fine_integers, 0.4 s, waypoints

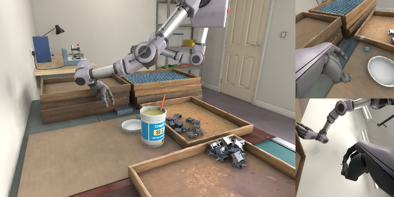R 495 -8 325, 81 58 -5, -48 71 52, 0, tips 15 41 108, 21 50 109, 5 44 65, -12 41 58, -28 39 53. L 440 332 106, -39 13 -91, -17 96 21, 31, tips 15 -15 124, 23 -78 126, 5 -43 74, -11 -40 66, -27 -37 60. Base. Camera -106 1174 476, 34 -88 -33, -93 -36 0
49531,-826,32503,-613,16944,8942,0,1546,4099,10784,2116,5047,10927,500,4400,6542,-1160,4148,5793,-2752,3925,5293,43964,33182,10555,2966,-27263,-2443,3125,1484,-1455,12422,2330,-7814,12570,500,-4347,7440,-1131,-4012,6604,-2700,-3739,5956,0,0,0

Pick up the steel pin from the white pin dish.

49474,-716,32572,-524,16977,8991,0,1650,4422,10646,2118,4687,10693,500,4401,6533,-1146,4157,5874,-2708,3842,5374,43907,33334,10627,2983,-27277,-2437,3117,1477,-1465,12423,2336,-7781,12570,500,-4346,7467,-1116,-3975,6641,-2668,-3745,5964,349,-1211,-571
